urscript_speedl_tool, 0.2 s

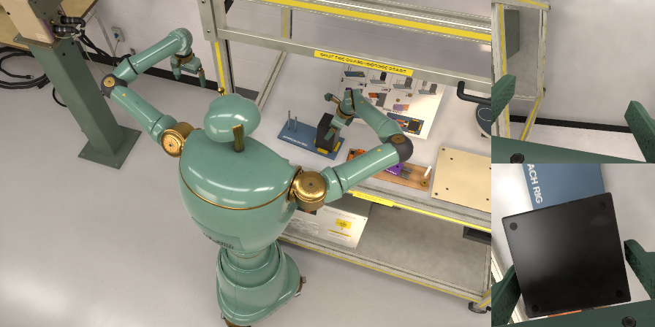R 259 1416 1061, -25 96 13, 48 1 88, 98. L -308 1250 1203, 0 100 0, -89 0 45, 110. Base. Camera 1539, -6 84 54, 100 7 0

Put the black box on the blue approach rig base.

speedl(in_tool([0.002, 0.000, -0.013, 0.00, 0.00, 0.00]), a=5) # right
rq_move(18) # right
speedl(in_tool([0.000, 0.000, 0.000, 0.00, 0.00, 0.00]), a=5) # left
rq_move(0) # left
set_base([0.000, 0.000, 0.00])
